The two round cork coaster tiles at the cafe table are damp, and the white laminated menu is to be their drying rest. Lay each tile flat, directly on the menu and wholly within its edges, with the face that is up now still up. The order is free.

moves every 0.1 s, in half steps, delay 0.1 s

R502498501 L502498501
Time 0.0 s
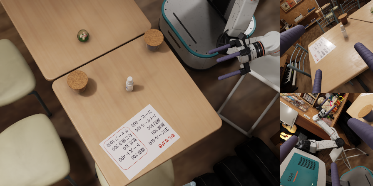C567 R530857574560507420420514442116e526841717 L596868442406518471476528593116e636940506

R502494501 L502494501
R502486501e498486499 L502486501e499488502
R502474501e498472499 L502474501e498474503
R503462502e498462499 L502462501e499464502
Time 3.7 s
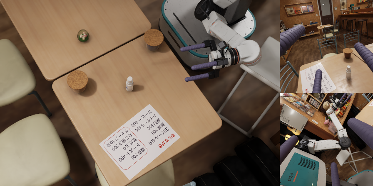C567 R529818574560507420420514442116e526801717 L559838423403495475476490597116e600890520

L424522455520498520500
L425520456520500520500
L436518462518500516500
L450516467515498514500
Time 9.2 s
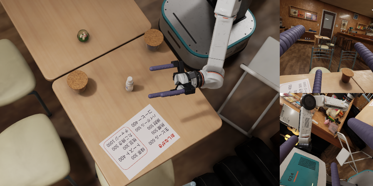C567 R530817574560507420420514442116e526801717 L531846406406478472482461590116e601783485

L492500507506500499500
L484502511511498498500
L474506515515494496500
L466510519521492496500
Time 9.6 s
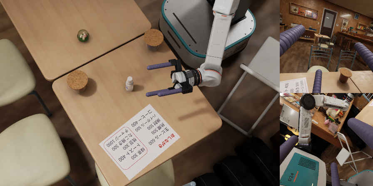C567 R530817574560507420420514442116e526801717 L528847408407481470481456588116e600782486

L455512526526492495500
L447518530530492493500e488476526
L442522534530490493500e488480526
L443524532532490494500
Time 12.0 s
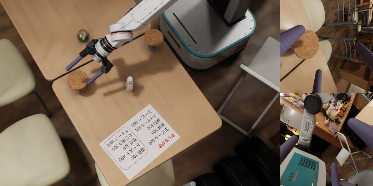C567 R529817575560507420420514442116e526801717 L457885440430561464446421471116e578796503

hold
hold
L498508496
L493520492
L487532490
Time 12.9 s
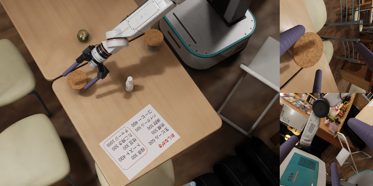C567 R529818574560507420420514442116e526801717 L453895437430562464445421472116e576811502

L492514497
hold
L504498501
L504498501500498500483
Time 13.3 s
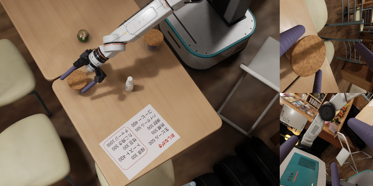C567 R529817574560507420420514442116e526801717 L451899436430562464445421472116e575820502

hold
L504498501
hold
hold
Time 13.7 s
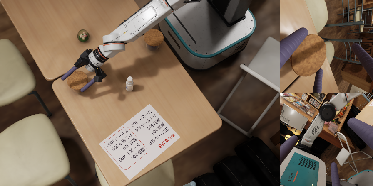C567 R529817575560507420420514442116e526801717 L451899436430562464445421472103e574820503

hold
hold
L504498501500500500506
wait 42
L504494501
L504484501
L504474501
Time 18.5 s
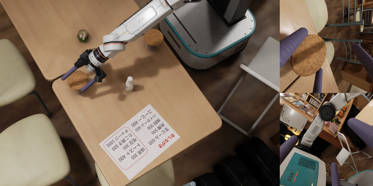C567 R529817574560507420420514442116e526801717 L451899436430562464445421472103e574820503

L504464501
L504456501
L504460501
L504468501
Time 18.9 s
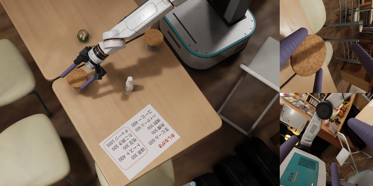C567 R529817574560507420420514442116e526801717 L451892436430562464445421472103e575813503

L504482501
hold
hold
L516492489499498502500
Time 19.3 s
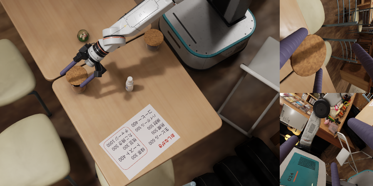C567 R529817574560507420420514442116e526801717 L451888436430562464445421472103e575810503

L530486477499496502500
R506498499 L544482465498494503500
L555482454498492503500
L564480441498490503500
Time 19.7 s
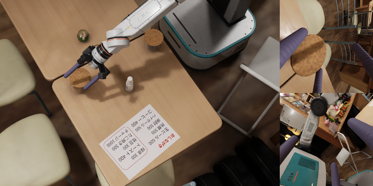C567 R529818574560507420420514442116e526801717 L456886431430560461447420471103e577804501

L573480430498488503500
L575482426498488503500
L575486424498490503500
L576494422498490503500
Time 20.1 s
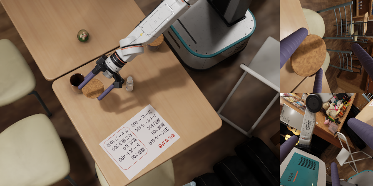C567 R530818574560507420420514442116e526801717 L471882416432558454452418468103e585796494

R503498500 L575500424496490505500
L573508422496488505500
L573516422498488503500
L571528426498488503500e533536460
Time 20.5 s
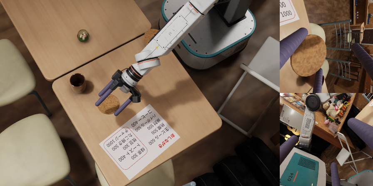C567 R530817574560507420420514442116e526801717 L485882401434555448456416467103e594794485

L566540429496488505500
L558556436496488505500
L551568446496488505500
L541576458496488505500
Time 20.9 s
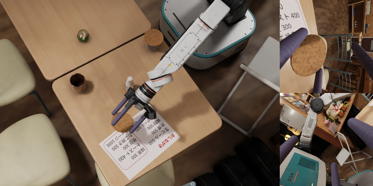C567 R530817574560507420420514442116e526801717 L502892383438552441462415465103e601803477

L529576472498492503500
L516566485498494503500
L509554494
L504540501
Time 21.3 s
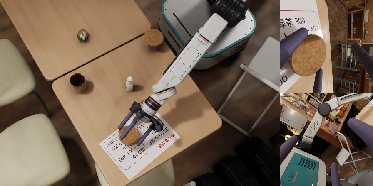C567 R530818574560507420420514442116e526801717 L508909376441549436467413464103e601819475

L503526502
L503512502
hold
L502496501
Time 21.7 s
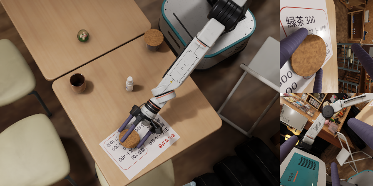C567 R530817574560507420420514442116e526801717 L508916376441549435467413464103e601827475

hold
hold
L502496501500500500510
L502496501500500500507
hold
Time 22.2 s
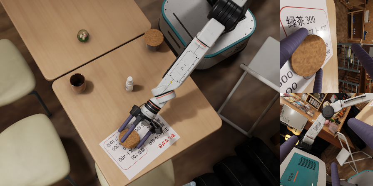C567 R530817574560507420420514442116e526801717 L508916376441549436467413464103e601827475

hold
L503494502
L502482501
L502464504
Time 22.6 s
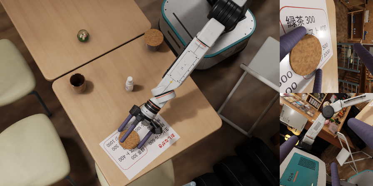C567 R530817574560507420420514442116e526801717 L508916376441549436467413464110e601826475

Re496496495 L504448511501502498500e505450496
L506434519501504498506e510434493
L510430533502506497500e516416499
L515430546504506495500e516408505
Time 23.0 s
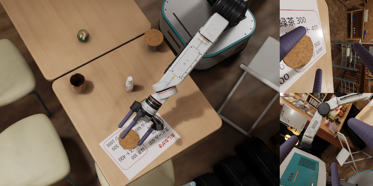C567 R530818574560507420420514442116e526801717 L509907377441549436467413464110e602814474

L520434560504508495500
L523440572504508495500
L526450582505508494500
L526458589505508494500
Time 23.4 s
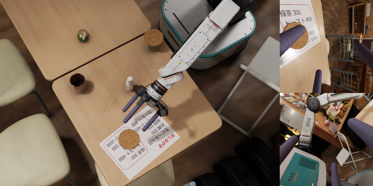C567 R530817574560507420420514442116e526801717 L513891391439553441462415464116e608791476

L528466593504508495500
L530474597504508495500
L530480600504508495500
L530486600504508495500e513448532
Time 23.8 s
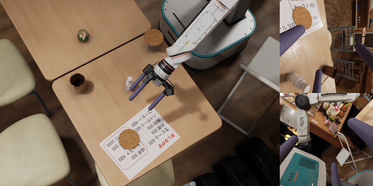C567 R530817574560507420420514442116e526801717 L519883411437556446456417464116e612773484

L530490600504508495500e512454531
L529494602504508495500e506458535
L529498602504508495500e501462536
L529502602504508495500e498466536
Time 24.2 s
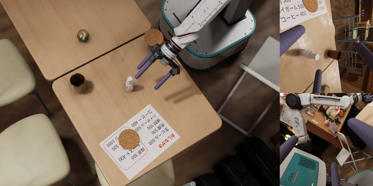C567 R530817574560507420420514442116e526801717 L525881433436560451451420465116e615761491

L528504603504508495500e495470536
L528506603505506496500e495474536
L527506600505506496500e492478537
L527510600504508495500e488482536
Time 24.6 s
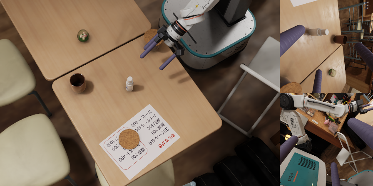C567 R530818574560507420420514442116e526801717 L530881453436563456447422466116e615754500

L524512601504510495500e484484535
L524512598504510495500e482488534
L520512587504508495500e484492531
L516512575504508495500
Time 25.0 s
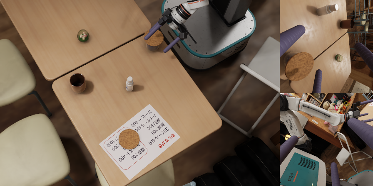C567 R530817574560507420420514442116e526801717 L537884479436566462442425467116e612750509

L511510558504506495500
L509506542504506498500
L505504524503504500500
hold
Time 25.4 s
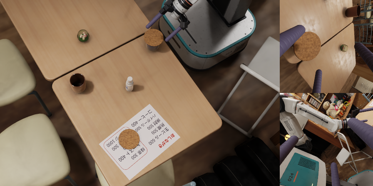C567 R529817575560507420420514442116e526801717 L539886492436569466439428469116e609748514

hold
L503498500
hold
L501500498
L498510496
L493522492
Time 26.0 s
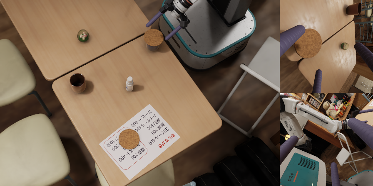C567 R530817574560507420420514442116e526801717 L539887493436569467438428469116e609749514

L488532489
L484538488
L486538489501500498500e470536477
L486532489e474534478
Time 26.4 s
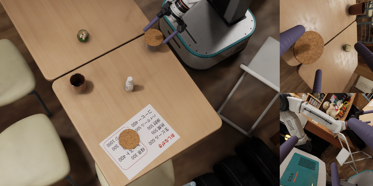C567 R529818574560507420420514442116e526801717 L536894491436569467438428469116e603755511

L489524492e479526484
L494516495
hold
hold
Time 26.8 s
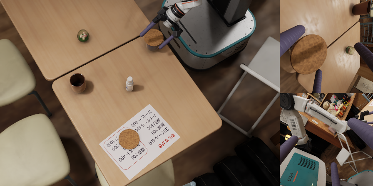C567 R529818574560507420420514442116e526801717 L533900490436570467438429468116e599760508

L503498500500500500483
hold
hold
hold
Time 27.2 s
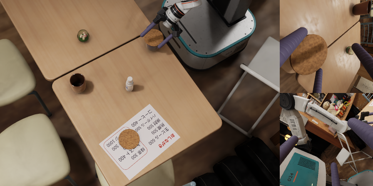C567 R530817574560507420420514442116e526801717 L533900490437570467438429468104e599760508

hold
hold
L503498500499500502505
hold
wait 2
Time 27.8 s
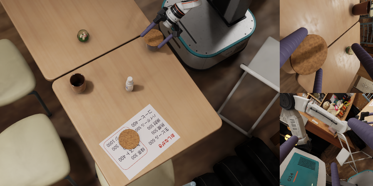C567 R530818574560507420420514442116e526801717 L533900490436570467438428469104e598760508

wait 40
L503496500
L503486500
L503474500
L503462500
L503458500
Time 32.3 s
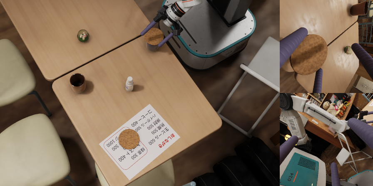C567 R529818574560507420420514442116e526801717 L533896490436570467438428469104e600758509

L501462498
L501470498
L503484500
hold
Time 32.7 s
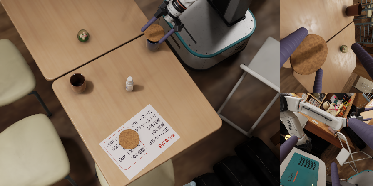C567 R530817574560507420420514442116e526801717 L533889489436570467438428469104e605752513

hold
L500498497
L500494483500498500500
L501490466499496502500e513502482
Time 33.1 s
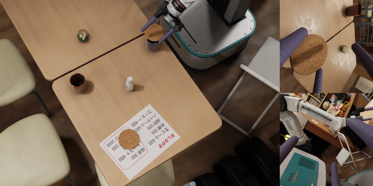C567 R529818574560507420420514442116e526801717 L533889489436570467438428469104e606751513

L500486447500492503500
L500484430498490503500
L499482414498490503500
L498484403498490503500
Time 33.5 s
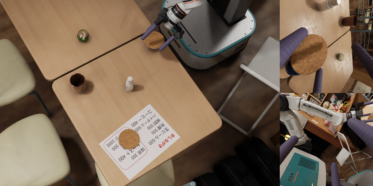C567 R530817574560507420420514442116e526801717 L532886476437568462441427466104e609751509

L496486395498488503500e517516460
L498486393496488505500e514520458
L498488393496488505500e510522460
L496494395498490503500
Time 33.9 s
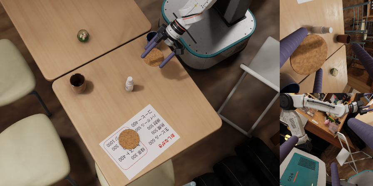C567 R529817574559507420420514442116e526801717 L531883452439566456446425462104e614754500

L496500395498490503500
L498504396498488503500
L498510396496488505500
L497518398496488505500
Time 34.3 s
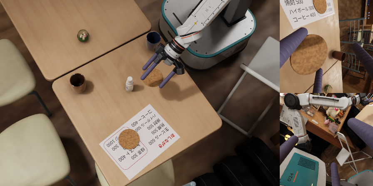C567 R530818574559507420420514442116e526801717 L530884429441564450451423459104e615761492

L497528400496490502500e488562456
L499538404495488504500
L499552414496488505500
L498564426496488505500
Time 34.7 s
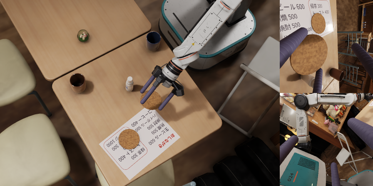C567 R530818574559507420420514442116e526801717 L529890409444562444456421457104e613774482

L500572440496488505500
L500574457498490503500
L500566477498494503500
L500556493e487560488
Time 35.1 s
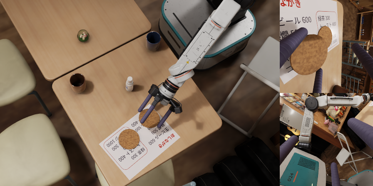C567 R530818574559507420420514442116e526801717 L529908393448559438462419455104e607791476

L502542501e490544493
L502526504e494530495
L500512503e497518498
Le496512499
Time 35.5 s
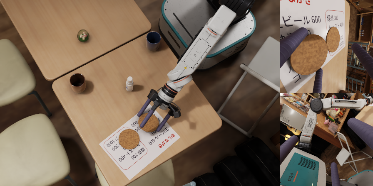C567 R530817574560507420420514442116e526801717 L529916393448558438463419455104e606800474

hold
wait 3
L500496503
hold
hold
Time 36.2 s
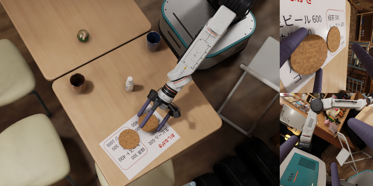C567 R530817574560507420420514442116e526801717 L529917393448558438463419455104e606801474

hold
L502498501500500500510
L502498501500500500506
hold
hold
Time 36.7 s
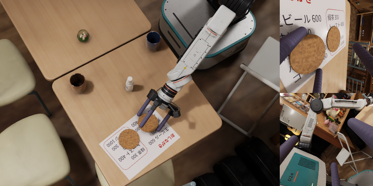C567 R530817574560507420420514442116e526801717 L529916393448558438463419455114e605801474

L502490501
L502478501
L502462504500500500505
L507450508
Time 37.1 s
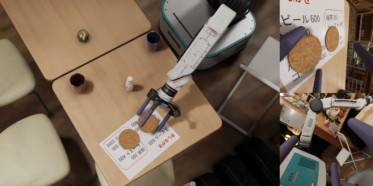C567 R530818574560507420420514442116e526801717 L529914393448558438463419455110e606799475

L514440515500500500506e512448511
L522434527e519436514
L532430537e523428520
L536432542e524428525
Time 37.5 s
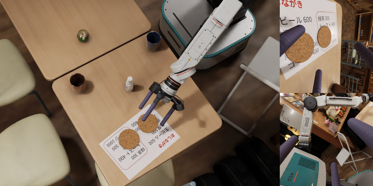C567 R530817574560507420420514442116e526801717 L531902397448558438463419455116e609786477

L536438539e524436525
L531448536e522448524
L524458528e517460520
L520468520e510470517
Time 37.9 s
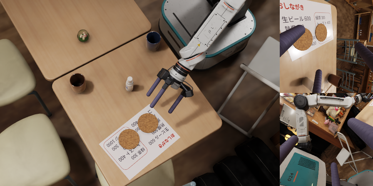C567 R530818574560507420420514442116e526801717 L538888406448558438463419455116e616771483

L512478514e504482511
Le499496504
hold
L503500500
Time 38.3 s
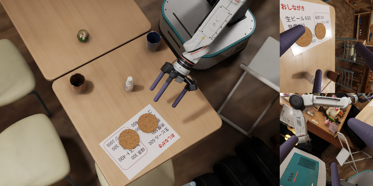C567 R530817574560507420420514442116e526801717 L541884409448558438463419455116e618766485

hold
hold
hold
hold
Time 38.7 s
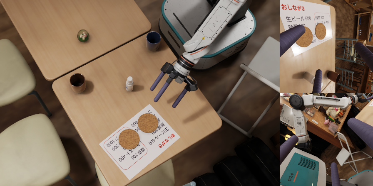C567 R530817574560507420420514442116e526801717 L541884409448558438463419455116e618766485

hold
hold
hold
hold
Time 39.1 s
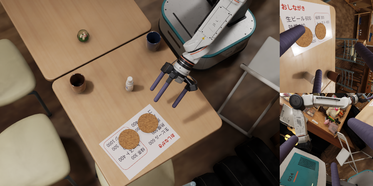C567 R530817574560507420420514442116e526801717 L541884409448558438463419455116e618766485

done
